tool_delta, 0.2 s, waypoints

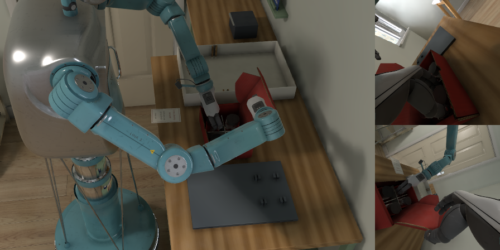R 246 1022 993, 33 85 41, -35 -29 89, 53, tips 15 13 124, 21 80 126, 4 80 125. L 111 1206 1146, 23 96 13, -34 -5 94, 45, tips 16 -12 124, 21 -74 125, 4 -72 125. Base. Camera 2049, 1 73 68, 100 -1 0

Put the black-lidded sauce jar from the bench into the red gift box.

R500500500500500500501t500500500m500500500 L500500501500500500499t500501500 B500500500
